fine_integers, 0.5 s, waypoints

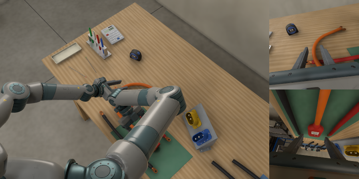R 402 -372 63, -56 -55 -61, 70 -71 0, 84. L 717 -241 64, 50 -65 -57, -79 -61 0, 46. Camera -50 -337 1288, 52 2 -86, -2 -100 -3
40224,-37223,6252,23653,9739,-11575,8350,71655,-24145,6441,22233,-10863,11570,4650

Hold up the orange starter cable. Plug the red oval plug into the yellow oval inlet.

40305,-37265,2121,23723,9596,-11522,8350,72207,-23609,2005,22469,-10591,11671,4650
